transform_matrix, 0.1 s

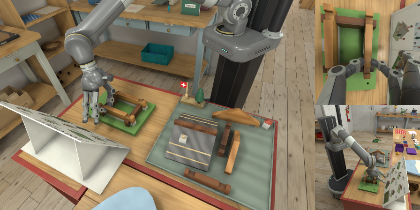R 755 5 74, -3 30 -95, 85 51 13, 14, tips 0 -19 175, 30 95 176, 0 18 177, -30 103 174. Camera 817 610 633, -32 -62 -71, -86 51 -5
matrix: -0.526 0.850 -0.031 0.755 0.807 0.510 0.297 0.005 0.268 0.131 -0.954 0.074; gripper: 0.014; thumb: 0.000 -0.019 0.175; index: 0.030 0.095 0.176; middle: 0.000 0.018 0.177; ring: -0.030 0.103 0.174

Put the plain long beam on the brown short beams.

matrix: -0.526 0.850 -0.030 0.755 0.807 0.510 0.297 0.005 0.268 0.132 -0.954 0.074; gripper: 0.000; thumb: 0.000 -0.020 0.175; middle: 0.000 0.017 0.177; ring: -0.030 0.104 0.174
